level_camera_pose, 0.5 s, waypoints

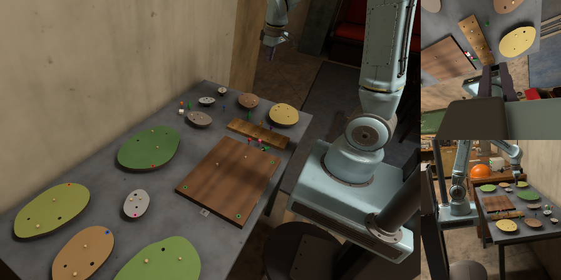R 231 356 913, -2 100 2, 66 0 75, 14. Base. Camera 1445, 3 64 77, 100 -5 0
R558589478498600502566500575014 B500500500

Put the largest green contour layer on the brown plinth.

R516594453496599512595500531014
